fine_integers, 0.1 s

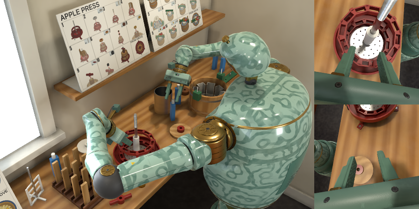R 441 -86 185, -17 64 -75, 96 27 1, 41. L 428 240 166, -4 -59 -81, -100 6 0, 42. Base. Camera -287 916 1057, 51 -63 -59, -77 -63 1
44138,-8558,18470,-15181,-20024,-5767,4054,42756,23986,16638,17951,-19050,5889,4225,0,0,0

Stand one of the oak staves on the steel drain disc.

44175,-8597,18441,-15183,-20021,-5763,4054,44644,30765,17300,20163,-20790,3120,2904,0,10,1
